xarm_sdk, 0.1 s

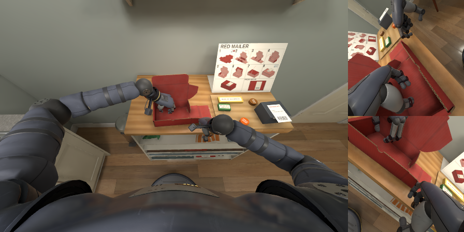R 378 -150 925, -19 -2 -98, 98 9 -20, 32, tips 16 15 108, 16 79 109, 6 44 75, -10 40 66, -21 39 60. L 508 48 946, 16 14 -98, -9 99 13, 26, tips 15 -26 125, 24 -67 125, 7 -68 125, -10 -41 64, -22 -39 60. Base. Head 0 57. Camera 120 0 1495, 54 0 -84, 0 -100 0
right.set_servo_cartesian([377.7, -150.2, 924.8, -168.7, 0.1, 95.3])
right.set_gripper_position(280)
right.move_thumb(15.6, 14.8, 108.0)
right.move_index(15.8, 79.2, 109.2)
right.move_middle(5.9, 43.5, 74.7)
right.move_ring(-10.3, 40.0, 66.4)
right.move_little(-21.2, 38.7, 59.8)
left.set_servo_cartesian([508.1, 47.5, 946.5, 172.7, 9.6, -176.1])
left.set_gripper_position(231)
left.move_thumb(14.6, -26.3, 124.7)
left.move_index(23.8, -67.1, 125.3)
left.move_middle(6.8, -67.7, 125.4)
left.move_ring(-9.9, -40.7, 64.2)
left.move_little(-21.6, -38.7, 59.6)
base.move(0.0, 0.0, 0.0)
head.move(-0.1, 57.2)

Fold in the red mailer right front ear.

right.set_servo_cartesian([377.8, -150.2, 924.7, -168.7, 0.1, 95.3])
right.set_gripper_position(281)
right.move_thumb(15.6, 14.6, 108.1)
right.move_index(15.8, 79.4, 109.3)
right.move_middle(5.8, 43.5, 74.7)
right.move_ring(-10.3, 40.0, 66.1)
right.move_little(-21.1, 39.2, 59.5)
left.set_servo_cartesian([508.3, 47.5, 914.3, 172.9, 9.7, -176.1])
left.set_gripper_position(234)
left.move_thumb(14.5, -26.5, 124.7)
left.move_index(23.9, -67.3, 125.3)
left.move_middle(6.8, -68.4, 124.7)
left.move_ring(-10.0, -40.7, 64.9)
left.move_little(-21.3, -38.7, 59.6)
